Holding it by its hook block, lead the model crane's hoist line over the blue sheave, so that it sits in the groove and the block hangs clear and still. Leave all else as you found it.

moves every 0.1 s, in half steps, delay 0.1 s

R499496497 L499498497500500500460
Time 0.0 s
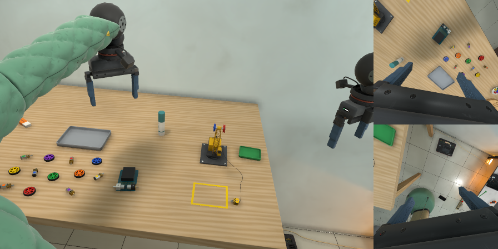C532 R621620421500600500588500547110e732539366 L454603435500600500412500453110e424564313

L509498489500498500460
L525502478502496501460
L543504463503492502460
L559506452502488504470
L574508447502486504500
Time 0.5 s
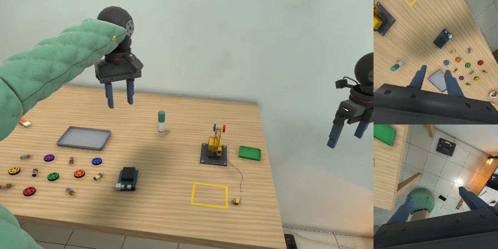C532 R620620421500600500588500547110e732539366 L460604431499600501414500449036e423564310

L584512441504484505500e496492488
L587516440504484505500e500488493
L589516441504484505500e504488498
L591520442502484504500e508492507
L591520445502484504500e510492511
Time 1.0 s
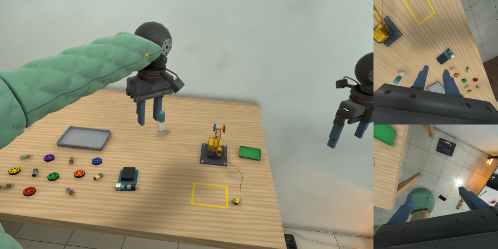C532 R621620421500600500588500547110e732539366 L482608416493600504422497438036e421561305

L594522445502482504500e515490518
L592524448504482505500e519490523
L591526450504482505500e523490528
L592526452504482505500e528490535
L591528454504480505500e534488541
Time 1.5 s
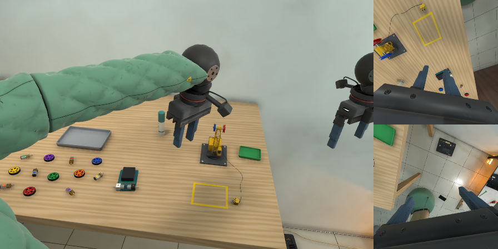C532 R621620421500600500588500547110e732539367 L505615403488599506433496426036e424556308

L594532456504480505500e541486548
L589536460504478505500
L591540461505478508500
L588546467507476509500
L588552471507472509500
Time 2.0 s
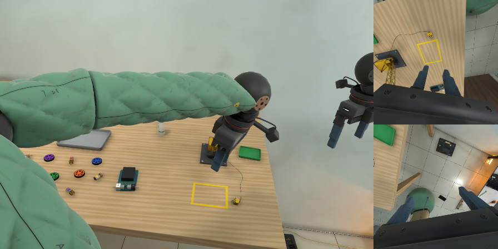C532 R621620421500600500588500547110e732539367 L529625393480598507448496415036e435552318

L577558481507468509500e572498571
L564564490508466510500e573502569
L540560503508468510500e562510560
L516554512507472509500e544518547
L497542517506478506500e527520533
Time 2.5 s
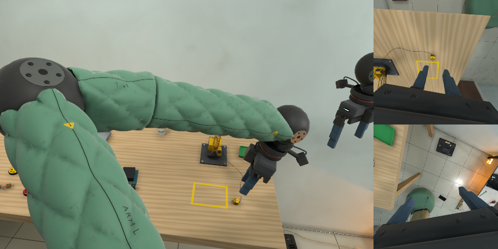C532 R621620421500600500588500547110e732539367 L545640391470595506475498403036e452550335

L488532516504482505500e519516523
L488518512e510514515
L495504504502496501500
hold
hold
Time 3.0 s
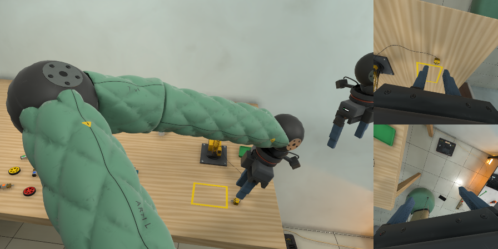C532 R621620421500600500588500547110e732539366 L543647395466594505485500401036e456552339

hold
R499498497
hold
L499494495
L499494495
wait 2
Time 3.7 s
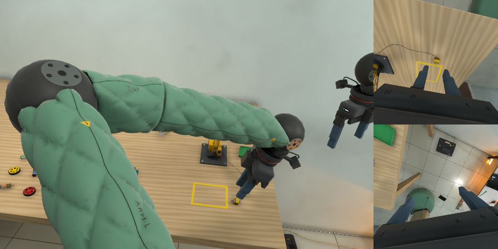C532 R621620421500600500588500547110e732539367 L543646394466594505485500401036e455552338

L497508498
L497520498500498500500
L496530500
L496532500
R499496497 L494530499
L497524498
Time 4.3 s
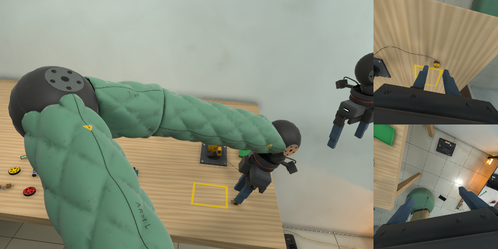C532 R621620421500600500588500547110e732539367 L543652395466594505486500401036e455555340

L497516498
L499508497
L499504497
L499500497
hold
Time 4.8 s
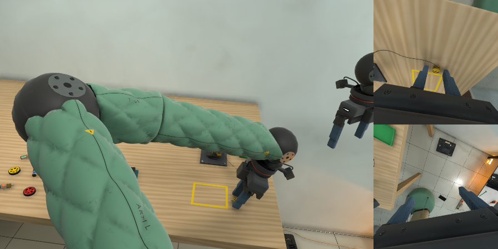C532 R621620421500600500588500547110e732539366 L542656395466594505486500401036e455558341

hold
L499496497500498500464
hold
hold
hold
hold
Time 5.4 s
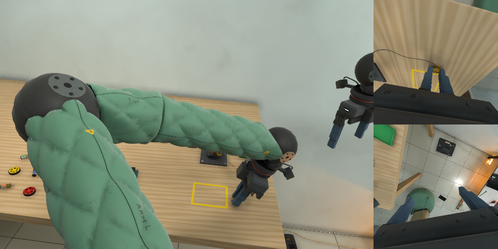C532 R621620421500600500588500547110e732539367 L542656395466594504487500401016e455558341

hold
L499498497
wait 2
L499482486502498497500
L500466472501494494500
L504448451500490488500
L508438437499488486500e468482464
L507422439499488483500e466474456
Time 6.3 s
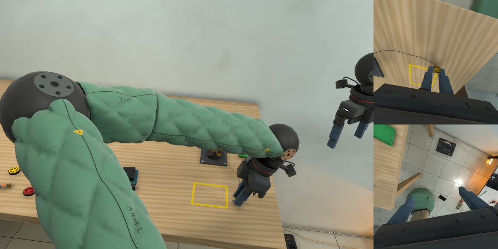C532 R621620421500600500588500547110e732539366 L542651390470595504491501400016e451556337

L509408447499486483500e465472453
L505398461499486483500e468474453
L503390472499486483500e469474451
L501388487500486481500e473478456
L501388498500484481500e479480462
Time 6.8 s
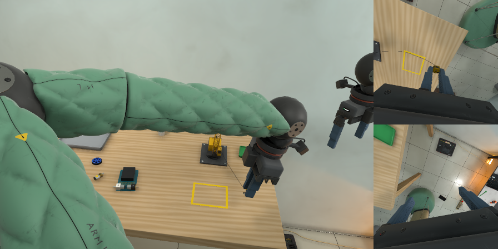C532 R621620421500600500588500547110e732539367 L544628378484599501502501400016e442547324

L498392511500484481500e484482469
L497394521501486482500e488488477
L494394534503486483500e492490481
L491402541503486483500e497494489
L486404555504486481500e499496495
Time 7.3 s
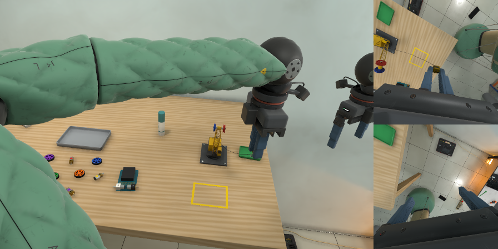C532 R621620421500600500588500547110e732539367 L544601382500600500515500401016e437542314

L482412561504486481500
L474422566506486483500
L469430568505486484500
L458442561505488484500
L450454552506488487500e489514498
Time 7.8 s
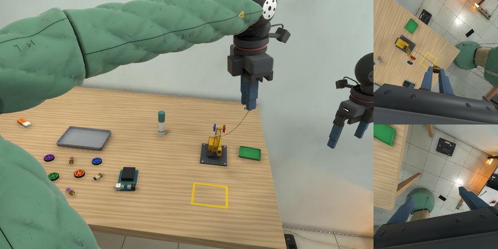C532 R621620421500600500588500547110e732539367 L538579398515599504528500404016e436541312

L439468536507488488500e478518487
L436482517506490490500e470522480
L435494503504492489500e464530474
L446504493503494490500
L461508491503494495500
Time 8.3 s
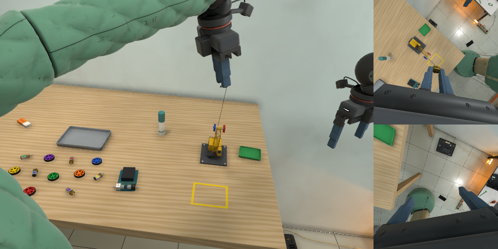C532 R621620421500600500588500547110e732539366 L524573407526596510537500407016e430545307

L473506491502496497500
hold
hold
hold
hold
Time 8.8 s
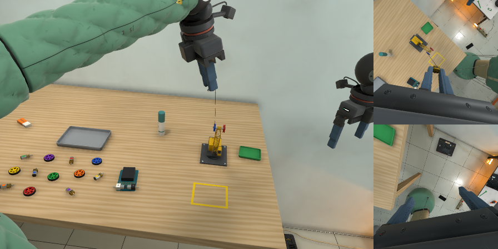C532 R621620421500600500588500547110e732539366 L518574406528595512539500408016e425549302

hold
hold
L498496496
hold
hold
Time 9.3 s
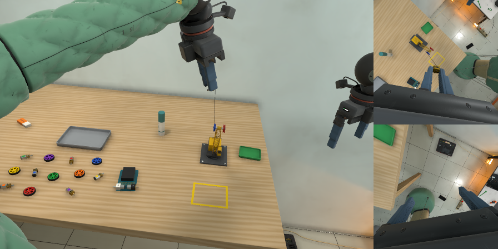C532 R621620421500600500588500547110e732539366 L517574406528595512539500408016e425549302

L499498497
hold
hold
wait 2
L497500489
L496506479
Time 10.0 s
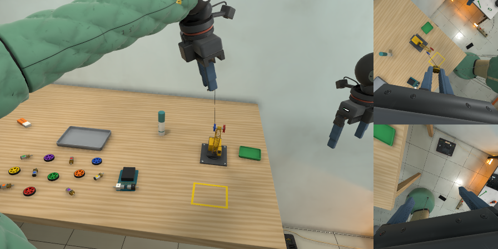C532 R621620421500600500588500547110e732539366 L517575406528595512539500408016e425549302

L496510472
L496512467
L495512469
L495514469
L496516472
